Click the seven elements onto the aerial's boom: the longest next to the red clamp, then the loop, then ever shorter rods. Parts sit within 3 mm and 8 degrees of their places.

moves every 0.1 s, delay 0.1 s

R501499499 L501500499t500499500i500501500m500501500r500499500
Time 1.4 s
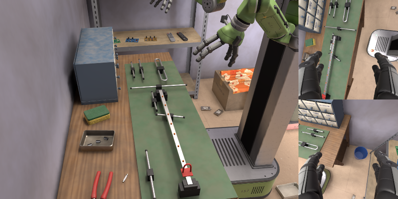C535 R513604644445579473458501591126t518426647i518574647m482574647r482426647e586588604 L560603468463590522591530529126t518574647i518426647m482426647r482574647e638588488

R500500497502496500500t500506500i500494500m500494500r500506500 L493501493496500497500t500494500i500506500m500506500r500494500
R499501493505490499500t500512500i500489500m500489500r500511500e498500500 L480503484490501493500t500488500i500512500m500512500r500488500e480497476
R498502488511484500500t500511500i500489500m500489500r500511500e495500497 L464505474484503489500t500489500i500511500m500511500r500488500e462492466
R496503485517480502500t500509499i500490499m500490499r500510499e497502492 L452506467479503486500t500491500i500511500m500511500r500489500
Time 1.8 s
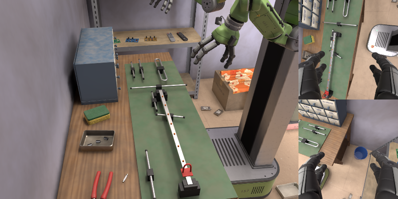C535 R512604643448581472450497586114t518435647i518565647m482565647r482435647e585588604 L554605464469594513593527525114t518565647i518435647m482435647r482565647e634587483

R496504484520477503500t500506500i500489500m500489500r500511500 L445506463475503484500t500494500i500511500m500511500r500489500
R497505484521476504500t500505500i500489500m500489500r500511500 L444506462473504483500t500495500i500511500m500511500r500489500
R497504484521476505500t500505500i500488500m500488500r500512500e502504491 L448505465475504484500t500495500i500511500m500511500r500489500e437482489
R498504484520477504500t500507500i500489500m500489500r500511500 L456504469478503487500t500493500i500511500m500511500r500489500e446484495
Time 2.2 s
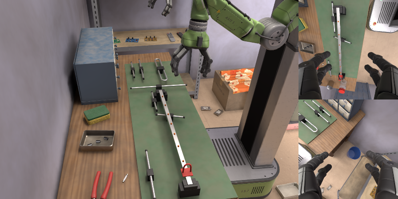C535 R510607637453586481425473561092t518444647i518552647m482552647r482448647e584589599 L532608449492598480599511513092t518556647i518448647m482448647r482551647e609581473

R499504485521477504500t500508500i500489500m500489500r500511500 L467502476483502491500t500492500i500511500m500511500r500489500
R499504485521476503500t500508500i500488500m500488500r500512500 L478502484488502494500t500491500i500511500m500511500r500488500
R499504484520475502500t500509500i500488500m500488500r500512500 L488501490493502497500t500491500i500512500m500512500r500488500
R498504484519476501500t500509500i500488500m500488500r500512500 L496500495497501499500t500491500i500512500m500512500r500488500
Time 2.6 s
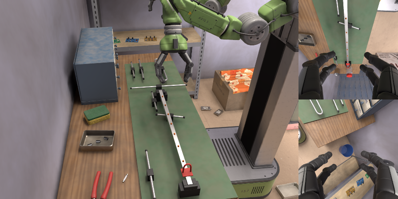C535 R509609631455589491412457521069t518453647i518538647m482538647r482462647e586591592 L519609441504591459600500509069t518546647i518462647m482462647r482538647e591576472

R497504484519476500500t500509500i500488500m500488500r500512500 Lt500492500i500512500m500512500r500488500
R498504484520475499500t500511500i500495500m500495500r500505500 L501500499t500489500i500506500m500506500r500494500
R498504484519474499500t500512500i500494500m500494500r500506500 Lt500488500i500506500m500506500r500494500
R498505484518474499500t500512500 Lt500487500
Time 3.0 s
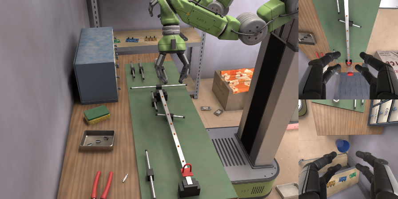C535 R507611625457591501412459477045t518466647i518527647m482527647r482473647e588593586 L518609440504591458600500509045t518534647i518473647m482473647r482526647e589576472

R497505484517474499500t500505499i500490498m500490498r500510498 Lt500495498i500511497m500511497r500489497
R497505484516473499500t500517494i500472489m500472489r500528489 Lt500483494i500528489m500528489r500473489
R498505485515473498500t500503499i500497499m500497499r500503499 Lt500495498i500506498m500506498r500494498
R498505485514472498500t500499502i500509503m500509503r500491503 Lt500501502i500491503m500491503r500510503
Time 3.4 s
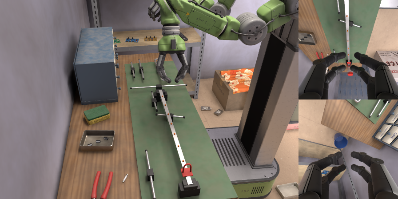C535 R506613619458591507428472437011t518482644i518509642m482509642r482491642e590594582 L518609440504591458600500509010t518518644i518492641m482492641r482508641e589576472

R497504485514472499500i500515505m500515505r500485505
R498504484513472499500t500498501
R498504486512474498500
R498504488510478498500
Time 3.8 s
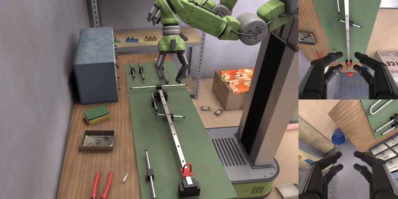C535 R504615612458591508459489409029t518477647i518522646m482522646r482478646e592594579 L518609440504591458600500509029t518523647i518478646m482478646r482522646e589576472

R499503491508483499500
R500502494505488500500
R501500497503494500500
R501500498501498500500
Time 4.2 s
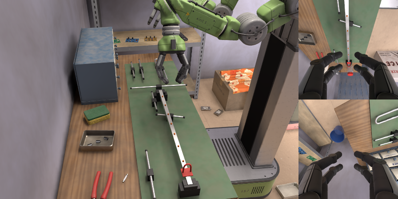C535 R503617609458591508480500402029t518477646i518522646m482523646r482477646e593595578 L518609440504591458600500509029t518523647i518478646m482478646r482523646e589576472

R501499499
hold
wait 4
R502499500 L502499500
hold
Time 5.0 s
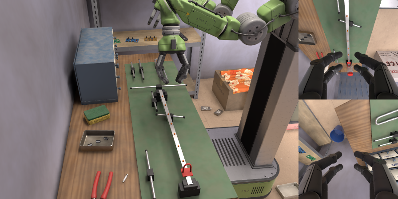C535 R503617609458591508481500402029t518477646i518522646m482523646r482477646e593595578 L518609440504591458600500509029t518523647i518478646m482478646r482523646e589576472

L502499500
hold
hold
B500501500
B501508502
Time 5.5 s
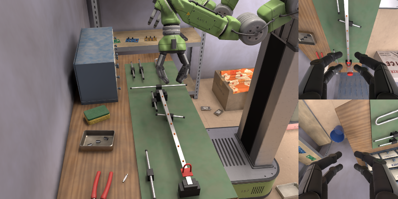C535 R503617609458591508481500402029t518477646i518522646m482523646r482477646e593595578 L518609440504591458600500509029t518523647i518478646m482478646r482523646e589576472

B501521504
R501498497 B502536506
B503547508
B504554510
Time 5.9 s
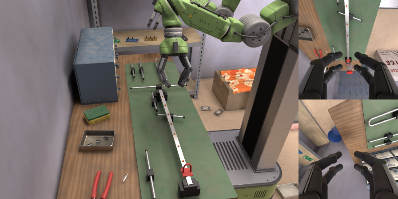C535 R503617599458591507482499402029t518477646i518522646m482523646r482477646e593595570 L520609430504590457599500510029t518523647i518478646m482478646r482523646e590576464

B504557510
B503554510
B503547509
B502536507
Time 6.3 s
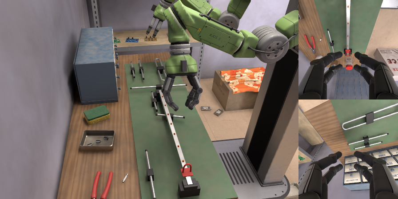C535 R501616569458591507485501401029t518477646i518522646m482523646r482477646e592595546 L523610401505591459599500513029t518523647i518478646m482478646r482523646e592576440

B502523504
B500510501
hold
hold
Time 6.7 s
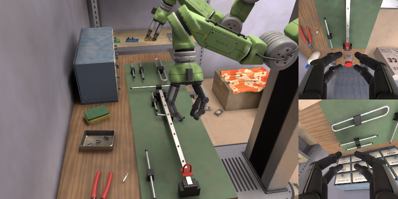C535 R501616560458591506486500401029t518477646i518522646m482523646r482477646e592595534 L525609392506591459599500514029t518523647i518478646m482478646r482523646e594576428

hold
hold
hold
L492510492
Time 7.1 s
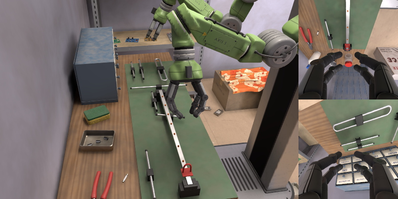C535 R501617561458591506486500401029t518477646i518522646m482523646r482477646e592595535 L525609393506591458599500514029t518523647i518478646m482478646r482523646e594576429

L482521488
L472533484
L465539481
L462543478
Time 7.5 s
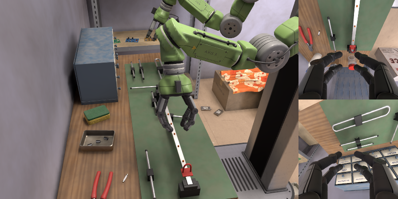C535 R501616561458591506486500401029t518477646i518522646m482523646r482477646e592595534 L516619388507591458599499514029t518523647i518478646m482478646r482523646e588578427

L464543478
L470540481
L478534484
L487526490
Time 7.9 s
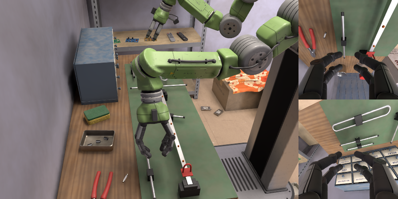C535 R501617561458591506486500401029t518477646i518522646m482523646r482477646e592595534 L501637379507591458599499515030t518523647i518478647m482478647r482523646e574578422

L494518494
L499509498
hold
L501500500
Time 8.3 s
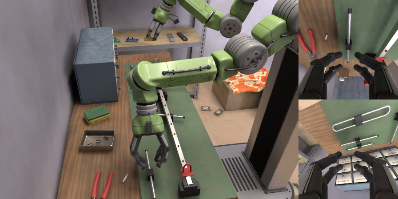C535 R501617561458591506486500401029t518477646i518522646m482523646r482477646e593595534 L498643377506591458599500514030t518523647i518478647m482478647r482523646e569576420

hold
hold
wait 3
L501498501
hold
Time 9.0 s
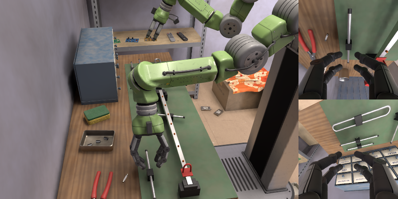C535 R501617561458591506486500401029t518477646i518522646m482523646r482477646e593595535 L498643377506591458599500514030t518523647i518478647m482478647r482523646e570576420

hold
hold
L502510498
L503520496
L503523495
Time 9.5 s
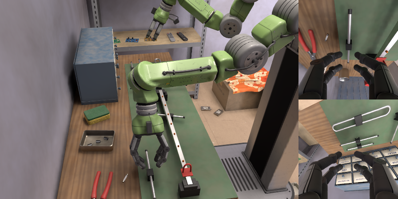C535 R501617561458591506486500401029t518477646i518522646m482523646r482477646e593595535 L498644377506591458599500514030t518523647i518478647m482478647r482523646e569576420

L502520496500500500500
L502516497
L502511498
hold
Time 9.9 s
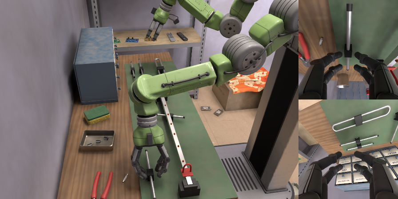C535 R501617561458591506486500401029t518477646i518522646m482523646r482477646e593595535 L499653375507591458599499514030t518523647i518478647m482478647r482523646e567576419

L501501500
hold
L501499500t500497500i500503500m500503500r500498500
Lt500495500i500505500m500505500r500495500
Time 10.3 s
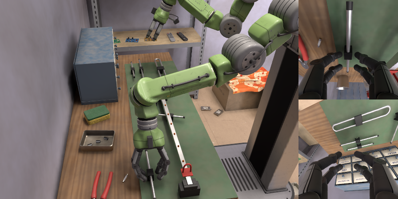C535 R501616561458591506486500401029t518477646i518522646m482523646r482477646e593595534 L499655375506591458599500514029t518523647i518478647m482478647r482523646e567576419

Lt500495500
Lt500495500i500505500m500505500r500495500
Lt500495500i500505500m500505500r500495500
Lt500495500i500505500m500505500r500495500
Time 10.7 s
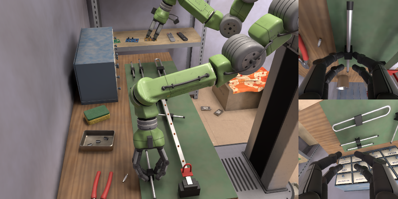C535 R501617561458591506486500401029t518477646i518522646m482523646r482477646e593595535 L499655375506591458599500514018t518517647i518483647m482483647r482518646e567576419

Lt500500499i500500499m500505500r500495500
Li500500499m500505500r500495500
Lt500500499m500505500r500495500
Lm500505500r500495500
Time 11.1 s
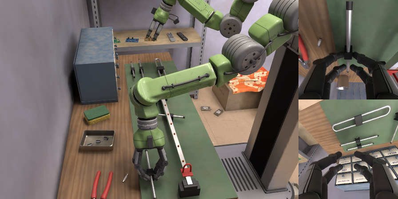C535 R501617561458591506486500401029t518477646i518522646m482523646r482477646e593595535 L499655375506591458599500514019t518517646i518482647m482489647r482512647e567576419

Lm500505500r500495500
Lm500505500r500495500
Lt500492497i500511496m500510495r500490495
Lt500477489i500533483m500531480r500470480
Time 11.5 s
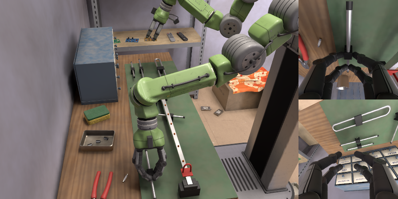C535 R501617561458591506486500401029t518477646i518522646m482523646r482477646e593595535 L499655375506591458599500514019t518517647i518482647m482494647r482507647e567576419

Lt500465478i500548466m500544460r500456461
Lt500462474i500550459m500547454r500453455
hold
Li500550460
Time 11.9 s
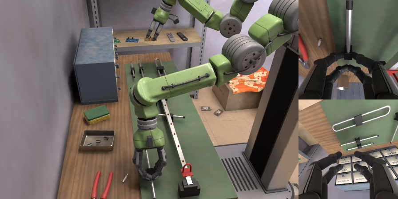C535 R501617561458591506486500401029t518477646i518522646m482523646r482477646e593595535 L499655375506591458599500514013t518514645i518485645m482496645r482505645e567576419

Lm500546456r500454457
Li500550459
hold
L501497501
L503484503500501500500
L506471507500505500500
L514466521500514500500
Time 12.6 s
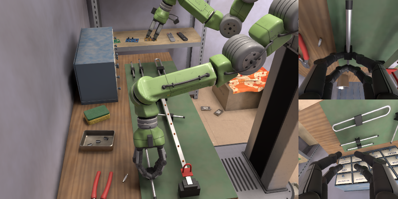C535 R501617561458591506486500401029t518477646i518522646m482523646r482477646e593595535 L499653376506591458599500514013t518513645i518485645m482496645r482505645e569576419

L524468536500523500500
L532479545500529500500
L534489548500532499500
L534497549500533499500
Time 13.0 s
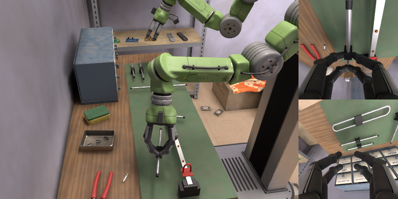C535 R501617561458591506486500401029t518477646i518522646m482523646r482477646e593595534 L507640388493591459599501484013t518513645i518485645m482496645r482505645e588586427

L533499549500534500500
L532501549500534500500
L533501549500534499500
L533500549500533500500
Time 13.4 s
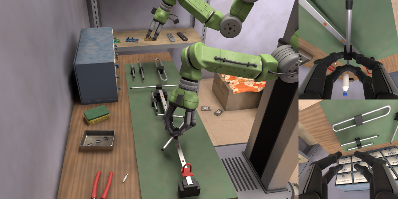C535 R501617561458591506486500401029t518477646i518522646m482523646r482477646e592595535 L521639408475591466580500441013t518513645i518485645m482496645r482505645e614590432

L533500549500533500500
L533502548500534500500
L531505546501533500500
L526512539501528500500
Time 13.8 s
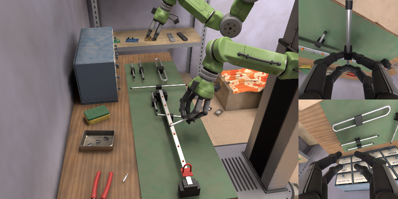C535 R501617561458591506486500401029t518477646i518522646m482523646r482477646e592595535 L535639428462590481544499410013t518513645i518485645m482496645r482505645e634589430

L520520531501521500500
L512527518501512500500
L506529507
L502524501
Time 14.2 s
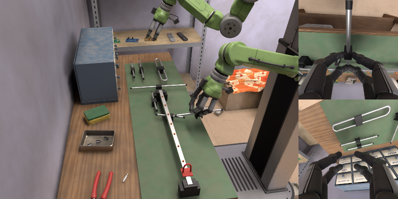C535 R501616561458591506486500401029t518477646i518522646m482523646r482477646e592595535 L543647441458591493515500401013t518513645i518485645m482496645r482505645e644588426

L501516500500501500500
L501507500
L501503500
hold
